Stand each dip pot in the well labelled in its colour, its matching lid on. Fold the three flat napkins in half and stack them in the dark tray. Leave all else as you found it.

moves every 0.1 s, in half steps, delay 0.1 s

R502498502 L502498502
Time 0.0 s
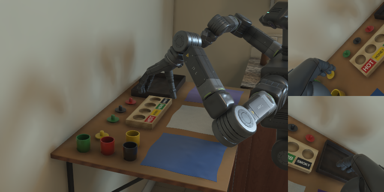C521 R558615628500600500416500555096t515488623i521606624m504606625r487607622l472604602e622577681 L518612540500600500584500445096t515512623i521394624m504394625r487393622l472396602e569612473

hold
Li501500500r500511501l500502501
Li502500500m501500500r500542494l502524507
Lm502500500r502564467l506554496
R504498500 Li502500500r503552448l507562468
Lr502525456l504538454
Ll502512462
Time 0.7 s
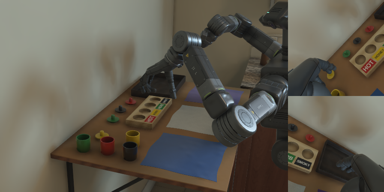C521 R558615627500600500416500555096t515488623i521606624m504606625r487607622l472604602e622577681 L518612540500600500584500445096t515512623i523395624m506394625r490460581l478458587e569612473

Lr500500495l500500484
Lt500499500m500501500r500499495l501500494
R504498506 L496498498l500500498
R511498515500498500500 L484498493500498500500i500502501
R520498529 L465502486500496500500t500498501m500502500
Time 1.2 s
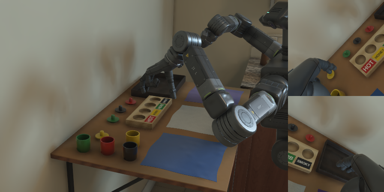C521 R559615628500600500416500555096t515488623i521606624m504606625r487607622l472604602e622577682 L518612539500600500584500445096t515511623i524395624m506395625r490460567l479461560e569611473

R528498541500496500500 L447504481500494500500t500497501i500503501m500501500
R535498552500494500500 L431506476500492500500t500495501
R539498562500492500500 L416506470500490502500t500491502i500503501m500502501r500500499l501499499
R542498568500492500500 L410508467500490502500t500497500i500502500m500503500l501500500
R544496570500494500500 L408510467500490502500t500498500i500504500m500505500
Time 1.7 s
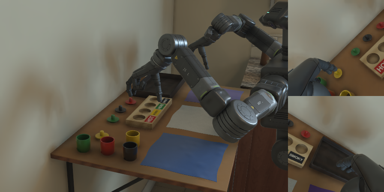C521 R565615639500600500414500551096t515488623i521606624m504606625r487607622l472604602e633580693 L502614534501600500587500451092t515504625i524398626m506397626r490460566l479461559e569605473

R546496570500494500500 L406510467500488500500t500498499i500502499
R544496568500492500500 L406508467498488502500i500499499m500505500
R544498568500492500500 L406508467498488502500t500496500i500502498m500505500
R544498570500492500500 L404508465500490502500t500497500i500502498m500505500
R544498570500494500500 L406510467500490502500t500496500i500493498m500505500
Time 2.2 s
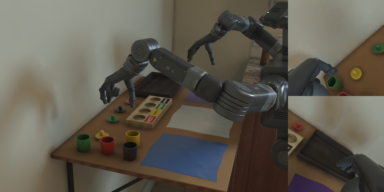C521 R575614655500600500411500545096t515488623i521606624m504606625r487607622l472604602e649586705 L479617525501600500591499459080t515501624i523407627m506404625r490460566l479461560e565589480

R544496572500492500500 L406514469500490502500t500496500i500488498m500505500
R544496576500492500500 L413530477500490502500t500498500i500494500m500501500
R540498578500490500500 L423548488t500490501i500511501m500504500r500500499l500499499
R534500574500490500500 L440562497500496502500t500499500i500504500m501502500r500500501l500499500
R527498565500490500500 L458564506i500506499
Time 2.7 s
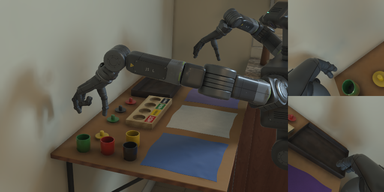C521 R584614673500600500408500539096t515488623i521606624m504606625r487607622l472604602e667593712 L458625519501600500594499465071t515493625i523405627m506410625r490460565l479461559e554586494

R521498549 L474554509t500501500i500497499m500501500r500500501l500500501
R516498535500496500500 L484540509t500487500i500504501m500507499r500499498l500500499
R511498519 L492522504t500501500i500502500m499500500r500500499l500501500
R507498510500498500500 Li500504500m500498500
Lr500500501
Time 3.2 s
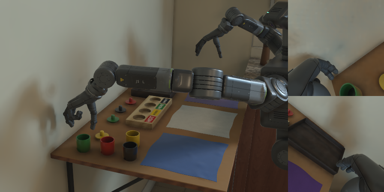C521 R588614683500600500406500535096t515488623i521606624m504606625r487607622l472604602e673596713 L453636521501600500594499465065t515490625i523408626m506413625r490460565l478461559e551589497

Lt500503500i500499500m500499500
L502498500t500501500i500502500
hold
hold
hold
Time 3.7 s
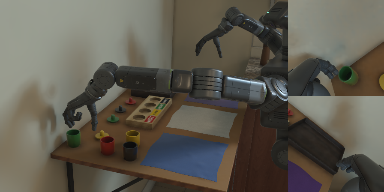C521 R588614683500600500406500535096t515488623i521606624m504606625r487607622l472604602e673596713 L453636521500600500594500465070t515495625i523410626m506411625r490460566l478461560e551589497

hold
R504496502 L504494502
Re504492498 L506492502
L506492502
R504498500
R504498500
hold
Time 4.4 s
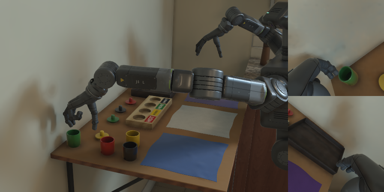C521 R588614683500600500406500535096t515488623i521606624m504606625r487607622l472604602e674595713 L453635521500600500594500465070t515495625i523410626m506411625r490460566l478461560e551589497

hold
L502496502502496500500
L502496502502490502500
L500496504504484502500
L500496504506478502500
L500496506508472502500
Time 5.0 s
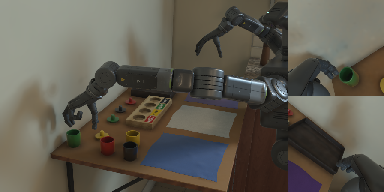C521 R588614683500600500406500535096t515488623i521606624m504606625r487607622l472604602e674595713 L453635521500600503597501474070t515495625i523410626m506411625r490460566l478461560e552588496

L498496506508466502500
L498496506508464502500
L498496506510464501500
L500496506510464501500
L500496508510464501500
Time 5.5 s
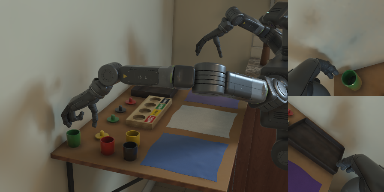C521 R588614683500600500406500535096t515488623i521606624m504606625r487607622l472604602e674595713 L451635523497599510600503503070t515495625i523410626m506411625r490460566l478461560e553585497

L498494508508464502500
L498496508508464502500
L498496508508464502500
L498498508510464501500
L498496508510462503500
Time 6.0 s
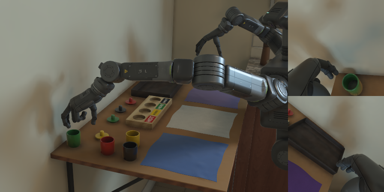C521 R588614683500600500406500535096t515488623i521606624m504606625r487607622l472604602e674595713 L450635525492598515595503532070t515495625i523410626m506411625r490460566l478461560e553580501

L496498508510462503500
L496500508508464502500
L494500508508464502500
L492504508508464502500
L491506511510464503500
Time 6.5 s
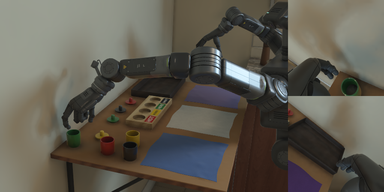C521 R588614683500600500406500535096t515488623i521606624m504606625r487607622l472604602e674595713 L448636527485597519580501559070t515495625i523410626m506411625r490460566l478461560e551577508

L487512511508468504500
L483516511506472506500
L482516509504478504500
L486514507504484504500
hold
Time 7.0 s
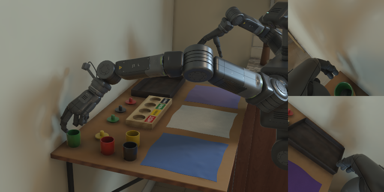C521 R588614683500600500406500535096t515488623i521606624m504606625r487607622l472604602e674595713 L444640529477595520566500575070t515495625i523410626m506411625r490460566l478461560e546579516

L500500502500496502500
L502496500
hold
hold
hold
L502508500
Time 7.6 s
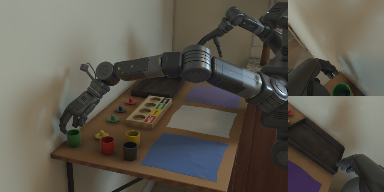C521 R588614683500600500406500535096t515488623i521606624m504606625r487607622l472604602e674595713 L443640529476595520564500577070t515495625i523410626m506411625r490460566l478461560e546579516

L502522500t500498500m500502500
L502536500t500491500i500503500m500505500r500500498l501499498
L502540500t500501500i500499500m500501500r500501500l501500500
L502536500t500495500i500503500m500503500r500500499
L502528500t500503500i500501500m500499500r500500501l500500501
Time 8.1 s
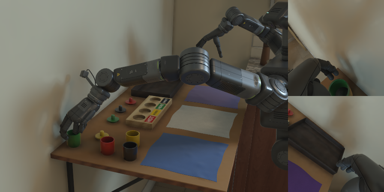C521 R588614683500600500406500535096t515488623i521606624m504606625r487607622l472604602e674595713 L443648529476595520564500576065t515492625i523411626m506414625r490460566l479461559e545582517

L502516500
hold
hold
hold
Lt500496500i500503500m500505500
hold
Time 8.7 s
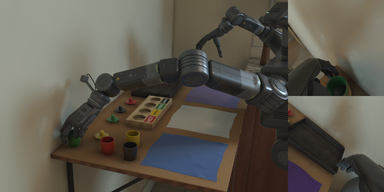C521 R588614683500600500406500535096t515488623i521606624m504606625r487607622l472604602e674595713 L443651529476595520564500576064t515493625i523413626m506414625r490460566l479461559e544583517

Li500503500m500505500
Lt500497500i500504500m500505500
Lt500497500m500505500
Lt500497500i500504500m500505500
Lt500496500i500504500m500505500
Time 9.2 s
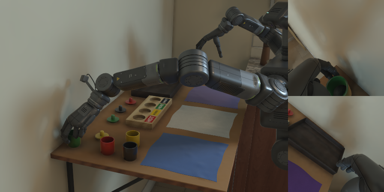C521 R588614683500600500406500535096t515488623i521606624m504606625r487607622l472604602e674595713 L443650529476595520564500576052t515487625i523419626m506422625r490460566l479461559e544583517

Lt500496500i500505500m500505500
Lt500496500i500505500m500505500
Lt500501500i500506500m501500500
Li500506500
Li500506500
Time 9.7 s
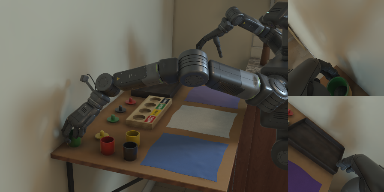C521 R588614683500600500406500535096t515488623i521606624m504606625r487607622l472604602e674595713 L443650529476595520564500576047t515487625i523426626m507425626r490460566l479461559e544583517

Lt500493499i500502499m500504499
Lt501486498i500503498m499506498r500500497l500500498
Lt501481497i500505498m499508498l501500497
Lt501484498i499507499r500500497
Li499508499m500508498r500500497l501499497
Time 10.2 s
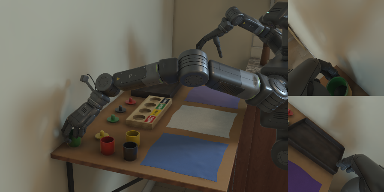C521 R588614683500600500406500535096t515488623i521606624m504606625r487607622l472604602e674595713 L443651529476595520564500576043t515484624i524426625m506426625r490460563l479461557e544583517

Lr500500497
Lr500500497l500500498
Lr500500497l500500498
hold
L504494500r500499497l500499498
L506482498
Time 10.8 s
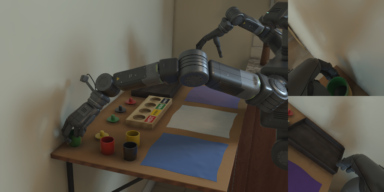C521 R588614683500600500406500535096t515488623i521606624m504606625r487607622l472604602e674595713 L443650529476595520564500576043t515485624i523427625m506427625r490460558l479460553e544583517

L508466498
L514446497r500499499l500499499
L520434501500502500500
L535434518500510500500
L548444539500518500500r499499499
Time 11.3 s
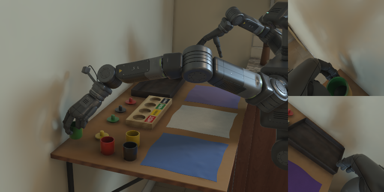C521 R588614683500600500406500535096t515488623i521606624m504606625r487607622l472604602e674595713 L446639530477595520566500575043t515485624i523427625m506427625r490459557l478458552e548577513

L561464563500524500500
L566480575500528500500e531462482
L570494580500530500500
L571496582500532500500
L573496582500532498500
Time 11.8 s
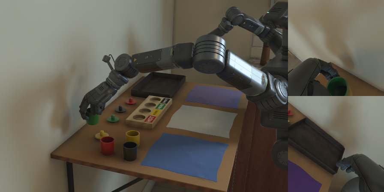C521 R588614683500600500406500535096t515488623i521606624m504606625r487607622l472604602e674595713 L461635547482595525581500559043t515485624i523427625m506427625r490458556l478458551e556568509

L571494582500532498500
L571494582500532500500
L570494580502532500500
L570496580502532500500e505500490
L570496580500532500500e502504492
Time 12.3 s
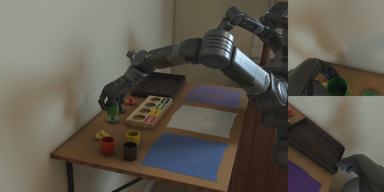C521 R588614683500600500406500535096t515488623i521606624m504606625r487607622l472604602e674595713 L478635567489595529594500535043t515485624i523427625m506427625r490458556l478458551e559565507

L570496580500530500500
L571496582500530498500
L571494584502532498500e495498510
L573494582502532500500e488508507
L570494580502532500500e489504513
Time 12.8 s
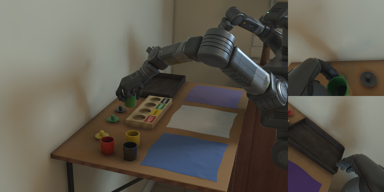C521 R588614683500600500406500535096t515488623i521606624m504606625r487607622l472604602e674595713 L494634587497595531599500511043t515485624i523427625m506427625r490458556l478458551e558565508

L570498580500532500500e485506519
L568498580500532500500e483510523
L566502577500530500500e483508527
L553514559500524500500e481514523
L540526544502518500500e477522517
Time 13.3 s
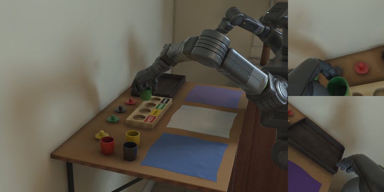C521 R588614683500600500406500535096t515488623i521606624m504606625r487607622l472604602e674595713 L510635605504595530599500486043t515485624i523427625m506427625r490458556l478458551e555566514

L521534521e476528509
L508530508
L502518498
hold
hold
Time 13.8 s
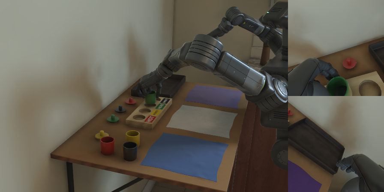C521 R588614683500600500406500535096t515488623i521606624m504606625r487607622l472604602e674595713 L512641608506595531598500482043t515485624i523427625m506427625r490458556l478458551e551570515

hold
hold
L500498498
L498500498
hold
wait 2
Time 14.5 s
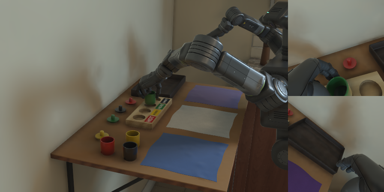C521 R588614683500600500406500535096t515488623i521606624m504606625r487607622l472604602e674595713 L512642608506595531598500482043t515485624i523427625m506427625r490458556l478458551e551570515

L502502498
L502508498
L502514498
L502516498
L502516498
L504514498
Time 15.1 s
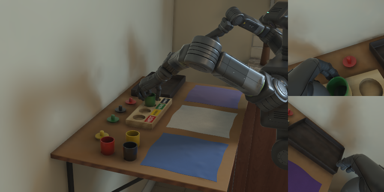C521 R588614683500600500406500535096t515488623i521606624m504606625r487607622l472604602e674595713 L512645607506595531598500482043t515485624i523427625m506427625r490458556l478458551e550572516

L502512500
L502512500
hold
hold
hold
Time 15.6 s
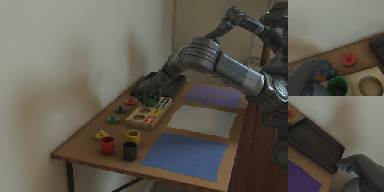C521 R588614683500600500406500535096t515488623i521606624m504606625r487607622l472604602e674595713 L512647608505595531598500482044t515486624i523426625m506427625r490458556l478458551e550572516

Lt500492499i499504499m500504499
Lt499500500i500501500m500501500
Lt500501500i500499500m500499500
Lt500501500i500498500m500498500
Lt500501500i500497500m500497500
Lt500502500i500497500m500497500
L502498498t500507500i500491500m500490500r500500503l500501502
Lt500507500i500489500m500489500r500501504l501503503
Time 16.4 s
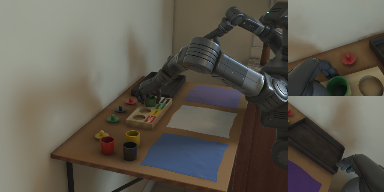C521 R588614683500600500406500535096t515488623i521606624m504606625r487607622l472604602e674595713 L512648607506595531598500482053t515489624i523421625m506422625r490458557l478459552e550572516

Lt500505500r501503505l501502505
Lr500501506
hold
Lr500499503l500500502
Lr500500502
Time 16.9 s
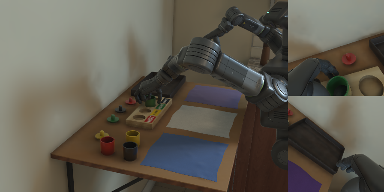C521 R588614683500600500406500535096t515488623i521606624m504606625r487607622l472604602e674595713 L512648607506595531598500482067t515494624i523413625m506413625r490460565l478461558e550573516

Lr500500502l500500502
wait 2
L502484500
L502466500l501500501
L502440498
L499426490498500500500
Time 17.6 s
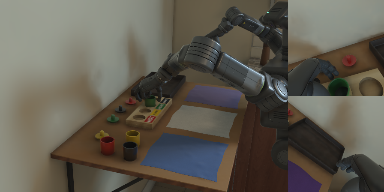C521 R588614683500600500406500535096t515488623i521606624m504606625r487607622l472604602e674595713 L512642608506595531598500482067t515494624i523413625m506413625r490460566l479461560e551570515

L486434463496502500500
L472452433492504502500
L461476408492506502500
L459488402490506503500
L458496398490506503500
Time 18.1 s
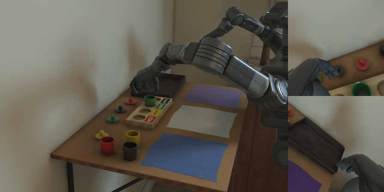C521 R588614683500600500406500535096t515488623i521606624m504606625r487607622l472604602e674595713 L505632592505597526598500479067t515494624i523413625m506413625r490460566l479461560e557572502

L459496400490506503500
L461498400490506503500
L458498398490504503500
L459496400490504505500
L459496402490506503500e516554453
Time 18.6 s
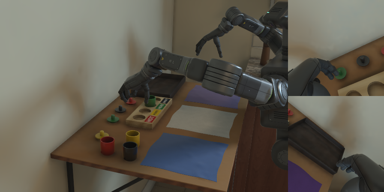C521 R588614683500600500406500535096t515488623i521606624m504606625r487607622l472604602e674595713 L495632568504598518597501475067t515494624i523413625m506413625r490460566l479461560e561584487

L461496402488506503500e514554459
L461496402488506503500
L459496400488504505500
L459498402490506505500
L459496400490506505500
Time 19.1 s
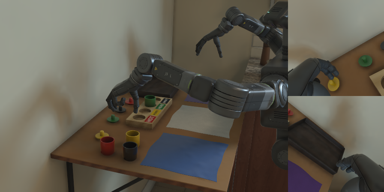C521 R588614683500600500406500535096t515488623i521606624m504606625r487607622l472604602e674595713 L485632544502599510596501470067t515494624i523413625m506413625r490460566l479461560e565596479

L461496402488506503500
L461496402488504503500
L461500406490504503500
L468514420492504502500
L477528439492504502500
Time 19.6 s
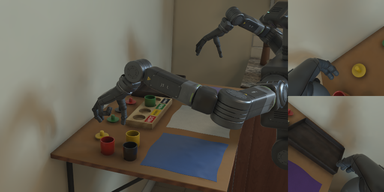C521 R588614683500600500406500535096t515488623i521606624m504606625r487607622l472604602e674595713 L476633521501600502594500466067t515494624i523413625m506413625r490460566l479461560e566601476

L488536467
L495532488
L502518500
hold
L502496502
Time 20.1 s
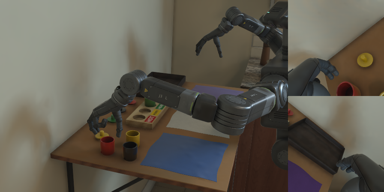C521 R588614683500600500406500535096t515488623i521606624m504606625r487607622l472604602e674595713 L474640516500600500594500465067t515494624i523413625m506413625r490460566l479461560e566604475

hold
hold
L502510502
L502524502
L502538502
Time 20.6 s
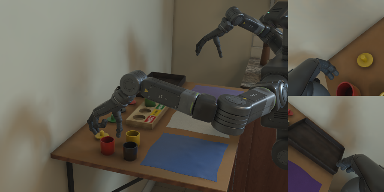C521 R588614683500600500406500535096t515488623i521606624m504606625r487607622l472604602e674595713 L474642516500600500594500465067t515494624i523413625m506413625r490460566l479461560e566605475

L500542502
L500540504
L500532504
L502516504
hold
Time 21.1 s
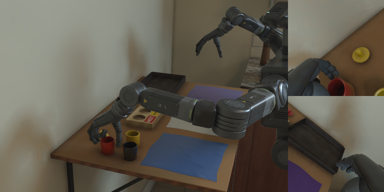C521 R588614683500600500406500535096t515488623i521606624m504606625r487607622l472604602e674595713 L473650517500600500594500466067t515494624i523413625m506413625r490460566l479461560e566607475

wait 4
L502496502
hold
hold
Lt500495500i500505500m500505500
hold
Li500505500m500505500
Lt500496500i500505500m500505500
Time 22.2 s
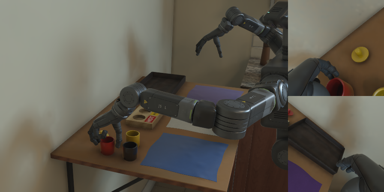C521 R588614683500600500406500535096t515488623i521606624m504606625r487607622l472604602e674595713 L474650517500600500594500465058t515490624i523417625m506417625r490460566l479461560e566607475

Lt500496500i500505500m500505500
Lt500496500i500505500m500505500
Lt500496500i500505500m500505500
Lt500496500i500505500m500505500
Lt500496500i500505500m500505500
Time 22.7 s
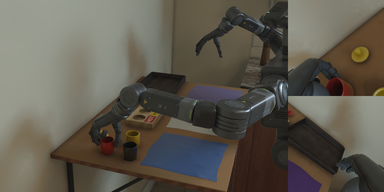C521 R588614683500600500406500535096t515488623i521606624m504606625r487607622l472604602e674595713 L474650517500600500594500465047t515486625i523424625m506424625r490460566l479461560e566607475

Lt500501500i500501500m500499500
Lt500494499i500501499m500502499r500500499l500500499
Lt500488498i500503499m500504498r500500497l500500497
Lt501484497i499506499m500507498
Lt501486498r500500497l501500497
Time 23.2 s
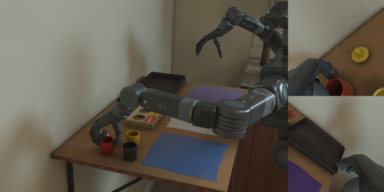C521 R588614683500600500406500535096t515488623i521606624m504606625r487607622l472604602e674595713 L474650517500600500594500465043t515483624i524425625m506425625r490460564l479461557e566607475

Lt501486498i499508499m500509498r500500497l501499498
Ll501499498
Lr500500497l500500498
hold
Lm499508498r500500497l500500498
L502494502
L502482502
